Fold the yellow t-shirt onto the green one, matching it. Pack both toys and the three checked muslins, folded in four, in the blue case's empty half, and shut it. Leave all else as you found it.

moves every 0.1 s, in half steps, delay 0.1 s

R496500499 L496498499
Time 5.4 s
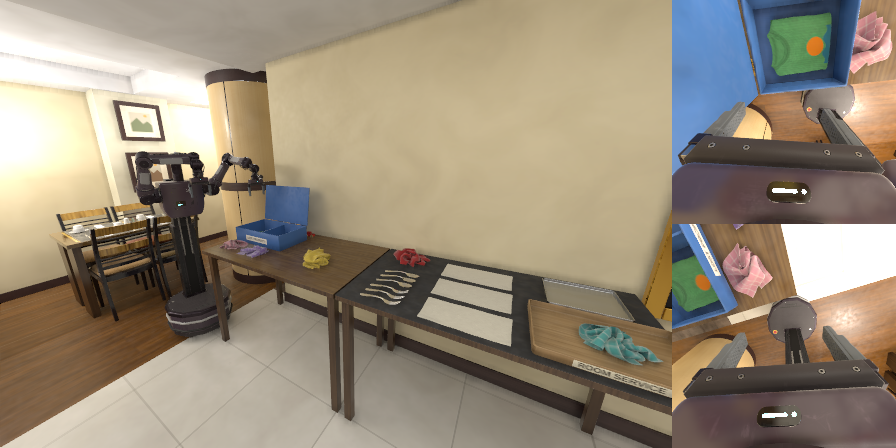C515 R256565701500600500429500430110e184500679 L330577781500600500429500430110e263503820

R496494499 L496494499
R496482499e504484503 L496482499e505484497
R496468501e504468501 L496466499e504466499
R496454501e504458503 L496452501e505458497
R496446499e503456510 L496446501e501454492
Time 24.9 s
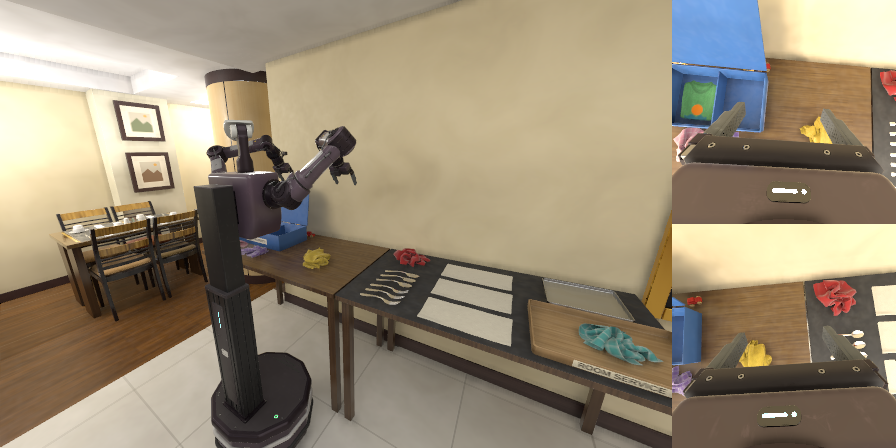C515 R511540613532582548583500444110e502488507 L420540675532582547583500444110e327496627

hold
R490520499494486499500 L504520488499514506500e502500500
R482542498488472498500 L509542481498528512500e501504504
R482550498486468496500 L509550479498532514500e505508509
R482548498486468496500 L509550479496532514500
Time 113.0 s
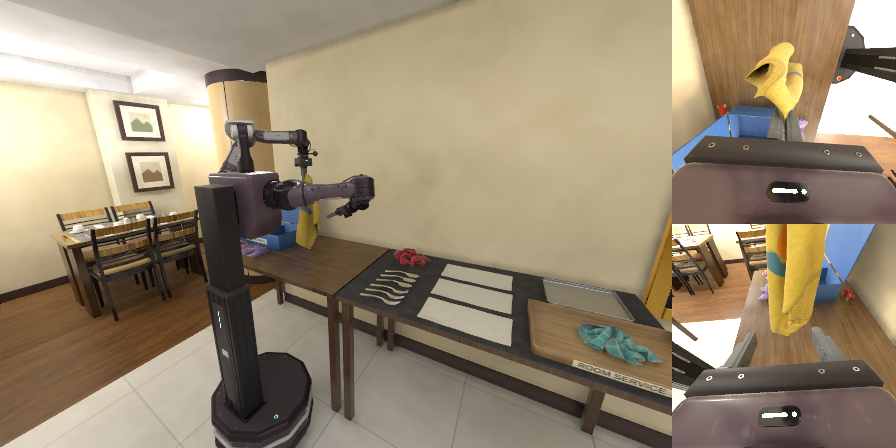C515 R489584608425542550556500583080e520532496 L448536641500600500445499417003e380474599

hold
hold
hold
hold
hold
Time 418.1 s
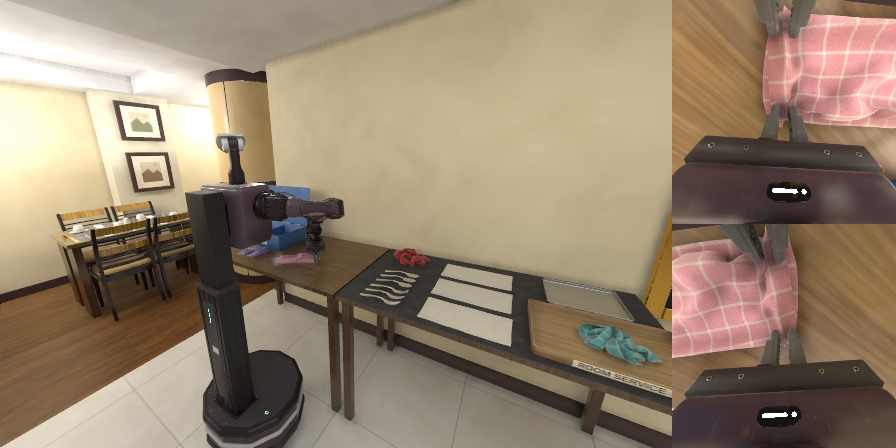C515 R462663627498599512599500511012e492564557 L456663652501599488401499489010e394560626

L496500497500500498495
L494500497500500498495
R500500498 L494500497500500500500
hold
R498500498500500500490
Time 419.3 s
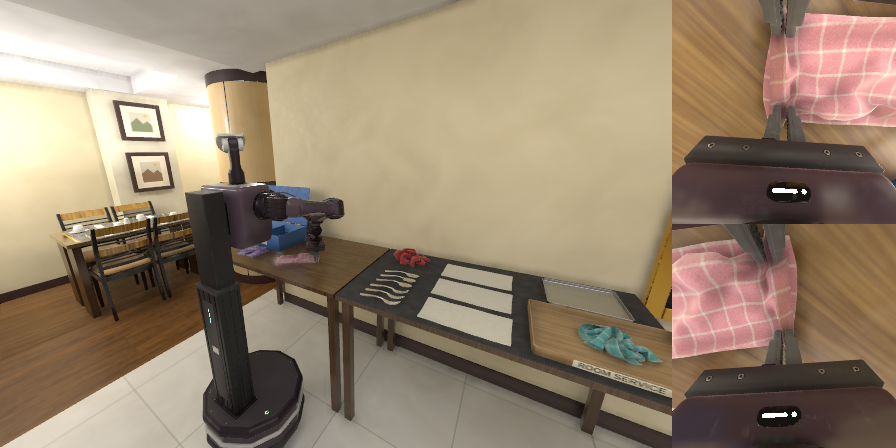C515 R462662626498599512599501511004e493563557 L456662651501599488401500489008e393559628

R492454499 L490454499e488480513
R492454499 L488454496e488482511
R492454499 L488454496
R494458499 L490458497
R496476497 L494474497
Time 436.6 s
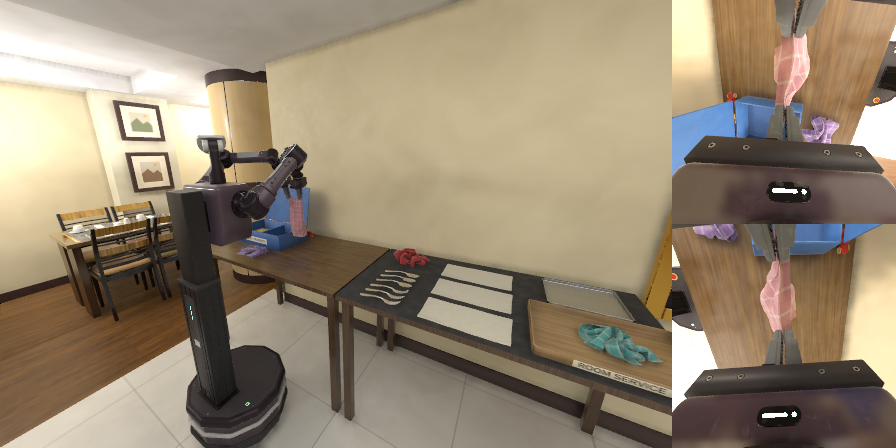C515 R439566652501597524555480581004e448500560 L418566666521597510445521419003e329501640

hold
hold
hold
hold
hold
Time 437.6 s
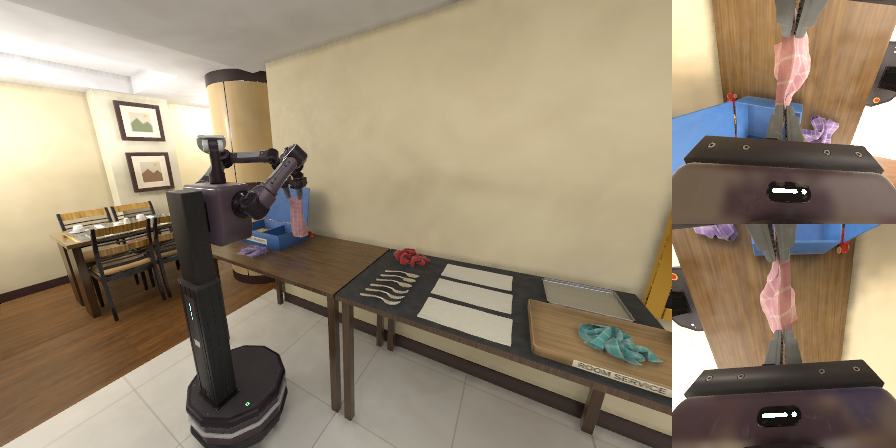C515 R439566652501597524555480581004e448500560 L418566666521597510446521419003e329501640

hold
hold
hold
hold
hold
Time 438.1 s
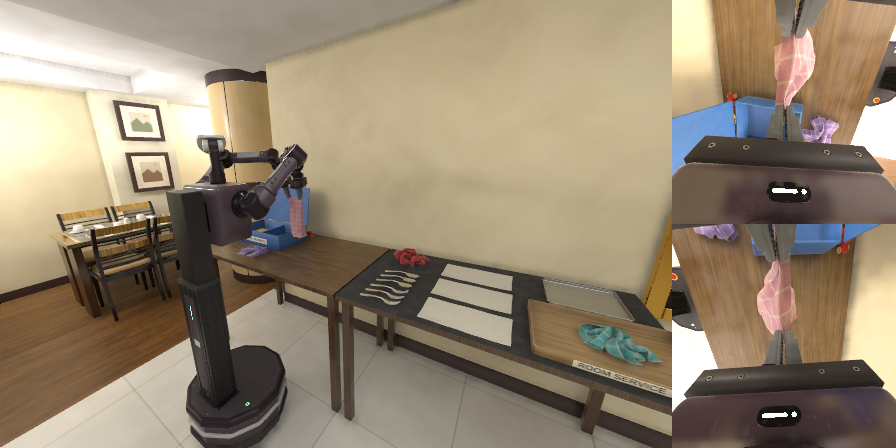C515 R439566652501597524555480581004e448500560 L418566666521597510446521419003e329501640

hold
hold
hold
hold
hold
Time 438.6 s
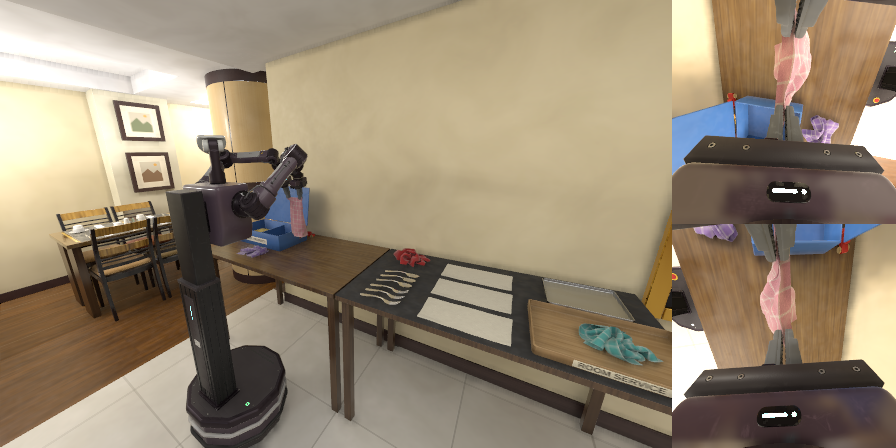C515 R439566652501597524555480581004e448500560 L418566666521597510446521419003e329501640

hold
hold
hold
hold
hold
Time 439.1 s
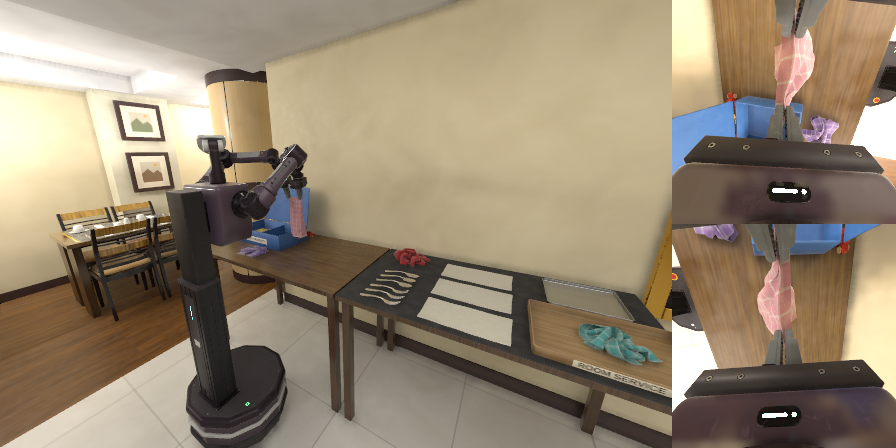C515 R439566652501597524555480581004e448500560 L418566666521597510446521419003e329501640

hold
hold
hold
hold
R482516469498500502500 L482516469498500502500
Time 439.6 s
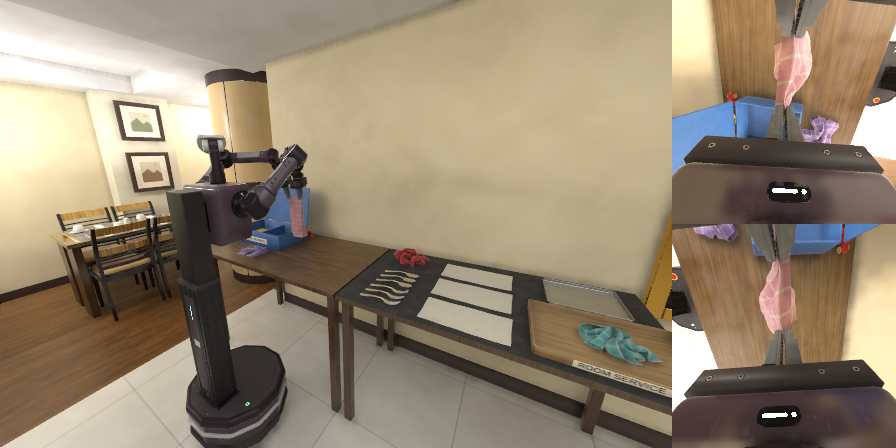C515 R439566652501597524555480581004e448500560 L418566666521597510446521419003e329501640

R465536443494500503500 L465536443494500503500e469498506
R459542432493498505500 L457542432493500505500e467498506
R459540430493498505500 L457540432493500505500e472508512
R461542432491500505500 L459542434491500505500e476514517
R460542436491500505500 L460544436491500505500
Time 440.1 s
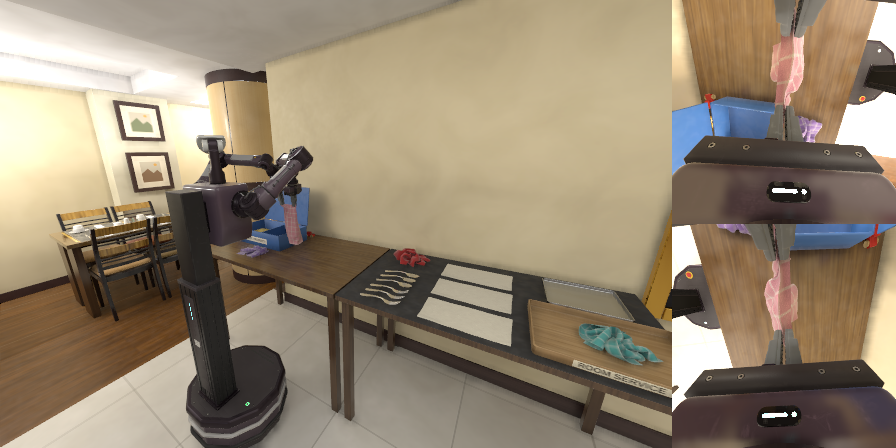C515 R429577635497598518555487582004e457504552 L407577649517598504445513418003e320502643

R460542438491500505500 L460542438491500505500
R460542436491500505500 L458542436491498505500
R461542434491498505500e520516487 L459542434491500505500
R461540432491498505500e516514488 L459542434491500507500
R461540432491500505500e517518492 L459540434493500507500e495514509
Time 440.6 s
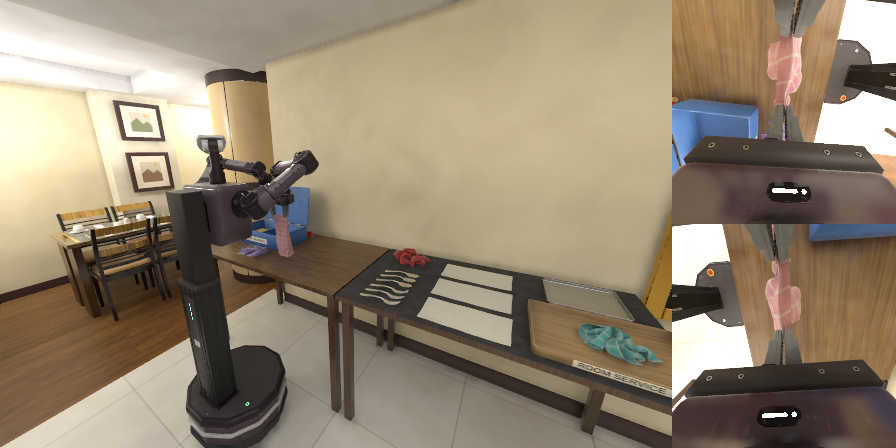C515 R418589617493599510555495583004e463508548 L396590632513599496445504417003e314507647

R465542443493500505500e517520496 L465540443493500505500e497514510
R491540481495500503500e509518511 L488540482e510522515
R515538522e503518525 L513540522e524528519
R527538542e498518530 L527540542e530526516
R528538544e496518530 L528538546e529520510
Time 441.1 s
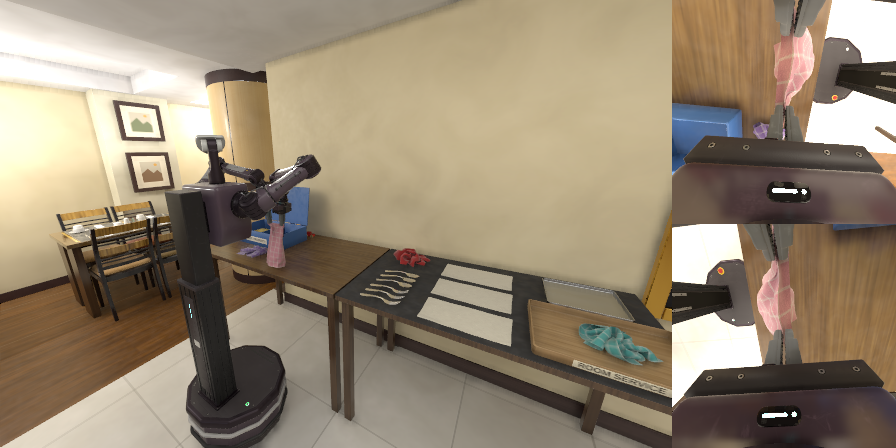C515 R417601616490599507556500583004e465513551 L395601630510599493445500417003e318513651

R528534544e496516530 L528534544500500500500e529516506
R530528544e494516531 L528528544
R532528547e491516533 L530528546
R534528549e489518535 L531528551
R533530551e487518535 L533530551
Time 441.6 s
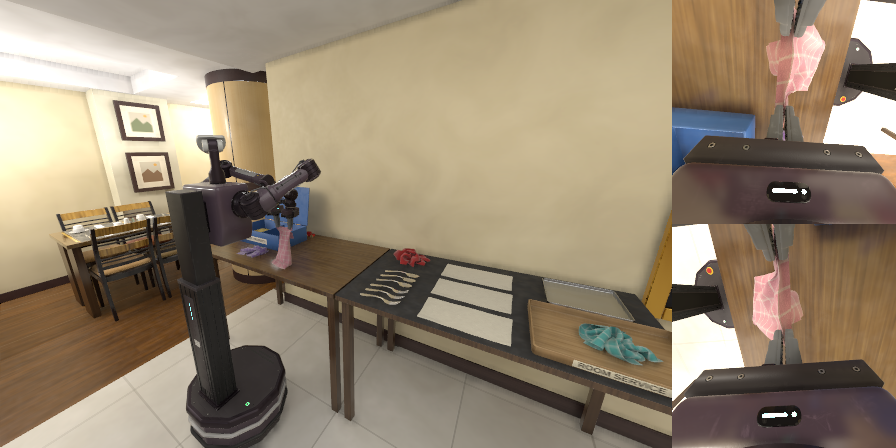C515 R426610629490599507555500583004e463518560 L404610643510599493445500417003e326517653

R533530551e485520538 L531530551
R532528549e485520536 L531528551
R530528546e483522538 L530528548
R527534540e485526536 L527536540
R523542535e487530533 L523542535502500498500
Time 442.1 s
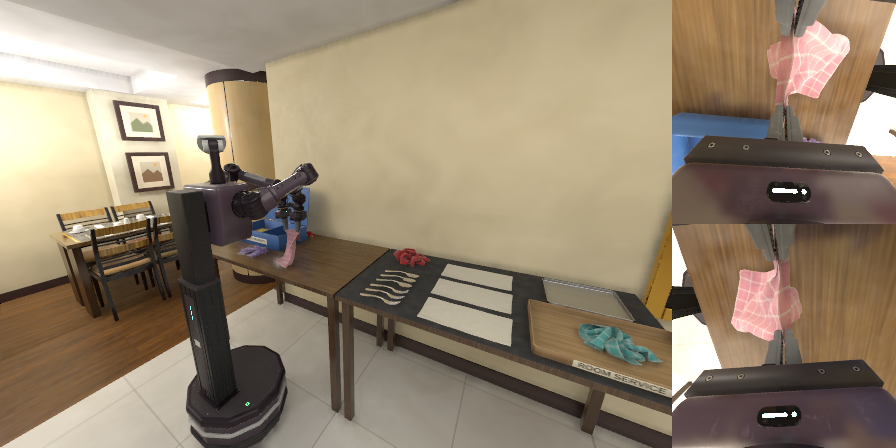C515 R435619643490599506556500583004e459523569 L413619657510599493445500417003e336523653

R522546533504500499500e488532531 L522546533
R522546533 L520546533504500499500
R522544533 L522544533
R522544531502500498500 L522544533502498498500
R522546531 L522546531503500496500
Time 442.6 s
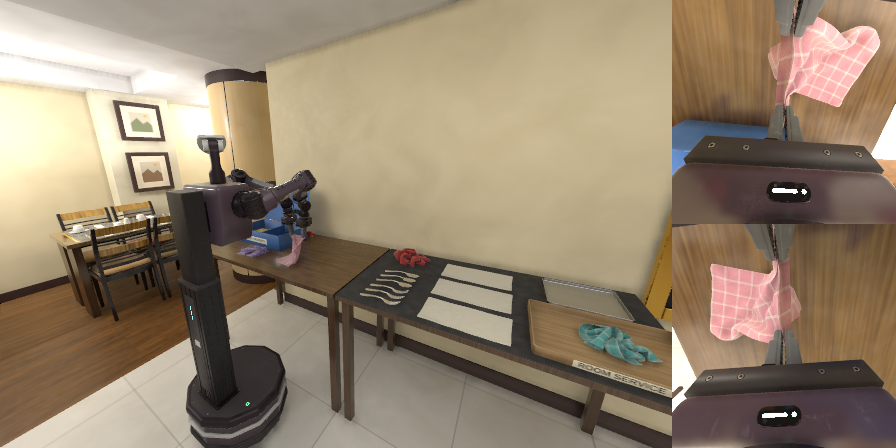C515 R442633653491599508556498583004e456532577 L420633667511599495445502417003e345532652

R520546533505498497500 L520546531
R518554531e484556526 L518552529505500497500
R519560527506500497500 L517560526506500497500e531562492
R517564524507500495500 L517566526506500497500e529574492
R515560522507500495500e479564519 L515560522507498495500e526562489
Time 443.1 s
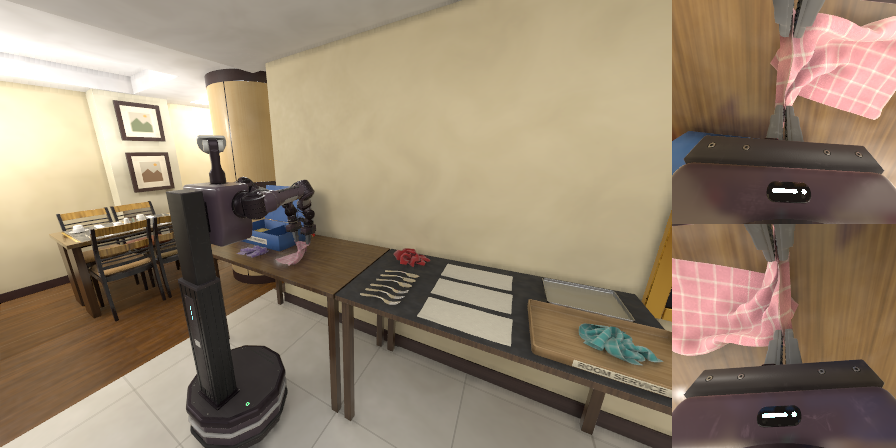C515 R447649662494599512555493583004e451546584 L426649676514599498444506417003e352547651

R509536511 L508534513
hold
L497498495
hold
R498498498
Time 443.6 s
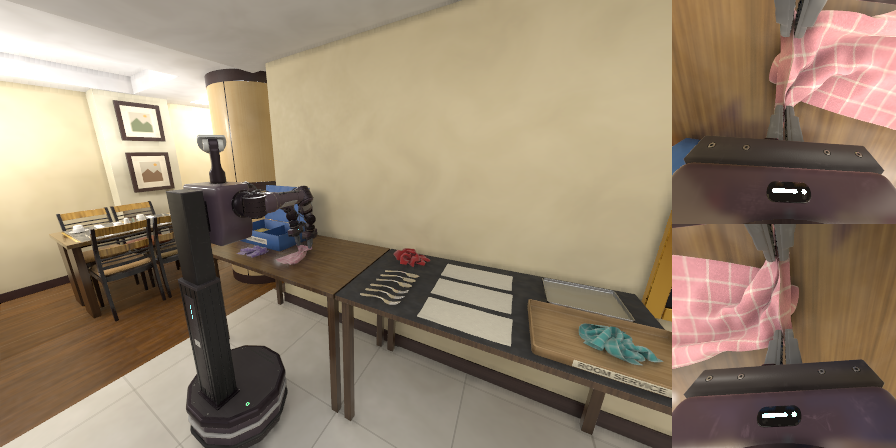C515 R449653663495599514555491583004e451551585 L427654677515599500445509417003e353550650

hold
R498500498500500500519
R500498498500502500500
R500498498500502500540
R498498498500500500534
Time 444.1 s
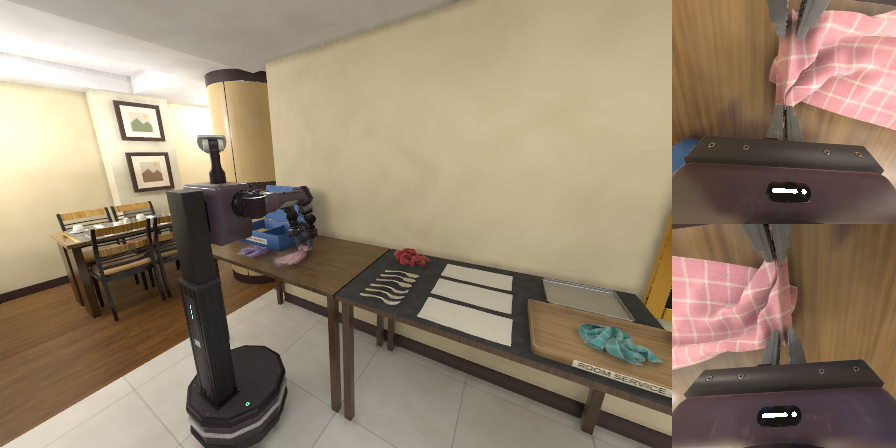C515 R449654664495599514556491583025e450551585 L427654678515599500445509417003e353550650

R505488491499500504500 L496492497
R520460472500500512500 L495480493
R530438458502498518500 L493468489
R535430450501498520500 L492464487
R531436450501498520500 L490458483
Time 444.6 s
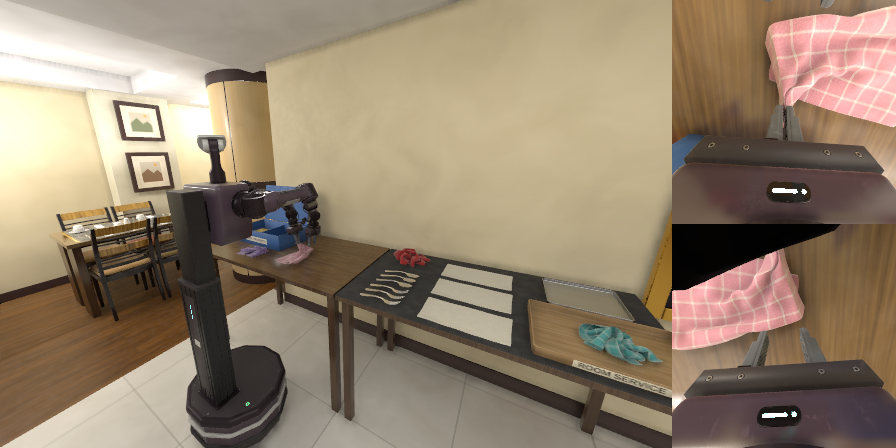C515 R455642656483597515556497583045e461545575 L426648676515599500445509417003e350546652

R523450449507498521500 L485442476
R515462450511500520500 L480432469
R511464449511500520500 L480426467
R511466447511500520500 L481426465e482452498
R513466449511500520500 L481428465
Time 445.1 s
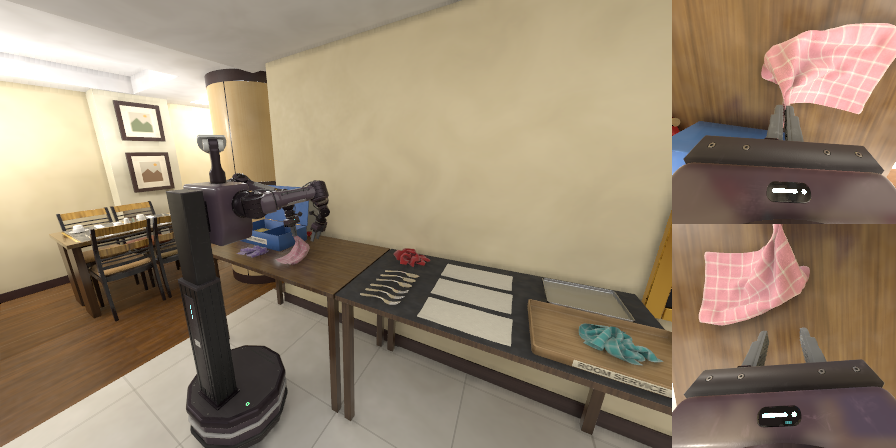C515 R460631642465591524556499583045e475542553 L422630668516599501445509417003e342534654

R513466449511500520500e523496435 L480428467
R513464449511500520500e521496432 L482426467
R510470457510500515500 L484438472
R503484478 L490466485
hold
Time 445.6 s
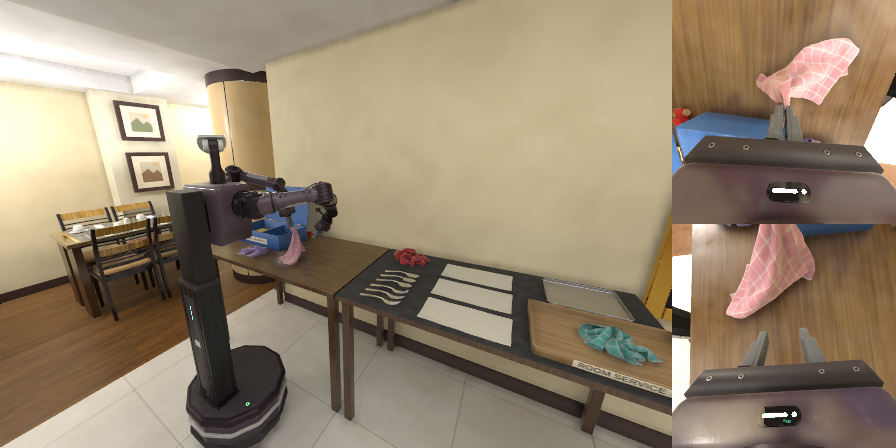C515 R463624631453582532556499583045e480542536 L418613661515599501445509417003e335524653

hold
hold
hold
hold
hold
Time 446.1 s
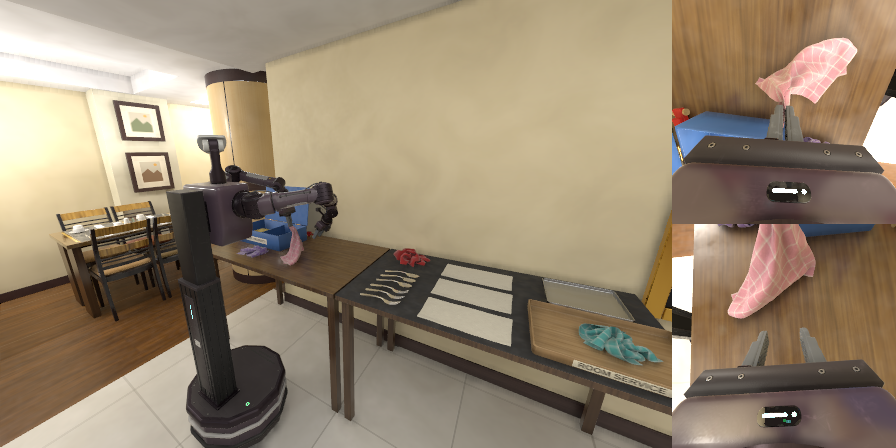C515 R463624631453582532556500583045e480542536 L418614661515599500445509417003e335524653

hold
L498498500
hold
hold
hold
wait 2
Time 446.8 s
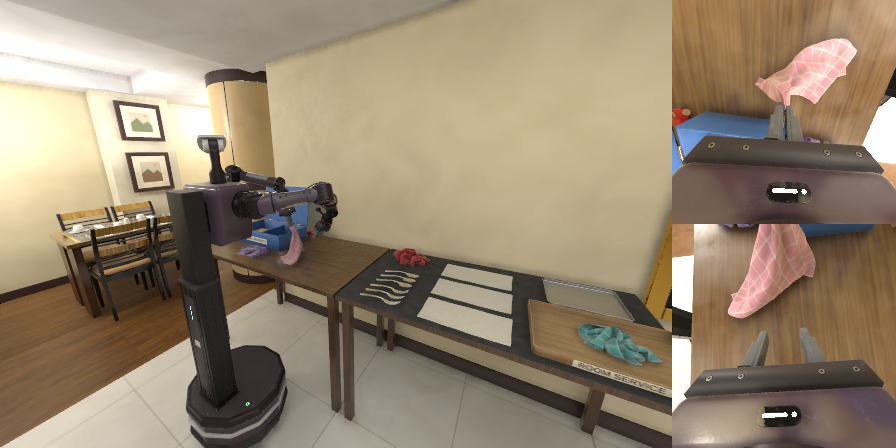C515 R463624631453582532556500583045e480542537 L418613661515599500445509417003e335524653

hold
Le509488491
Le512476485
R506492489 L508508499500502502500
R522480471 L532530500495506503500
R536472456 L552546503494506503500
